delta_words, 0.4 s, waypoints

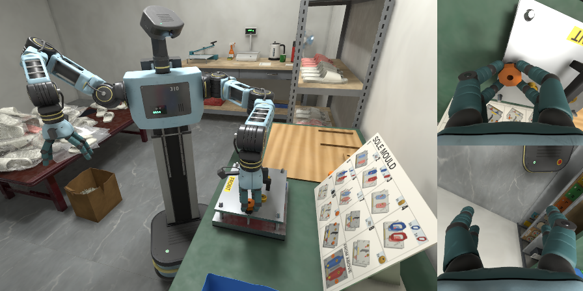R -532 406 694, 0 100 0, 97 0 24, 112, tips 19 -66 131, 19 66 131, -19 66 131, -19 -66 131. L 76 493 535, 0 100 0, -1 0 100, 19, tips 19 17 131, 19 -18 131, -19 -17 131, -19 18 131. Base. Camera 603, -1 48 88, 100 3 0

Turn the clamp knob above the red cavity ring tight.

R right 0 L right 0 ccw 45 open 13t500507500i500493500m500494500r500505500
